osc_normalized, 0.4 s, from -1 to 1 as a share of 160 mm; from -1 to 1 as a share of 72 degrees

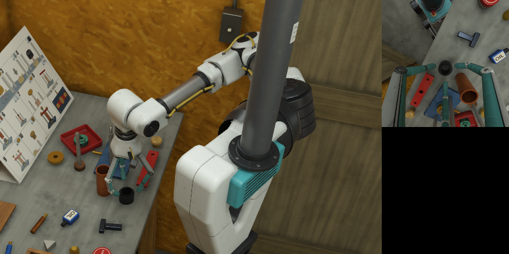R 420 -138 875, 0 0 -100, 88 47 0, 57, tips 0 -35 199, 30 18 199, -31 18 200. Base. Camera -365 636 2078, 45 -60 -66, -76 -65 8

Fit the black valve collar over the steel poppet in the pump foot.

[0.001, -0.002, -0.070, 0.000, 0.000, 0.000, 0.34, 0.000, 0.000, 0.000, 0.000, 0.000, 0.000, 0.000, 0.000, 0.000, 0.000, 0.000, 0.000]
